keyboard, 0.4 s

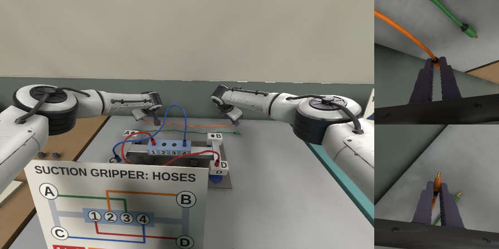R 269 464 515, 52 81 27, 45 0 -89, 13. L -276 464 560, -53 71 46, -65 0 -76, 13. Base. Head 2 43. Camera 514, 0 68 73, 100 0 0

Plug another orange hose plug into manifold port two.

R> a17 r86 s18 k1 e4 j13 x6 L> d22 r87 s26 k3 e2 l8 x6
